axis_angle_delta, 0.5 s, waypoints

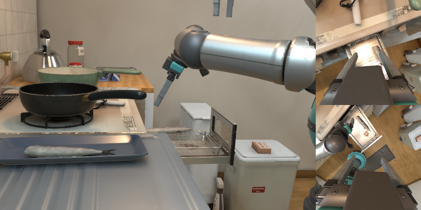R 438 -190 1109, 0 0 -100, 0 -100 0, 80. L 566 -42 832, 46 8 -88, 44 -88 15, 68. Camera -108 885 1061, 58 -79 -21, -80 -60 4

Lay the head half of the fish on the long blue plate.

right position: 0.0 0.0 0.0
left position: 1.5 -9.0 -6.8; rotation: -0.58 -0.60 -0.55 3.8
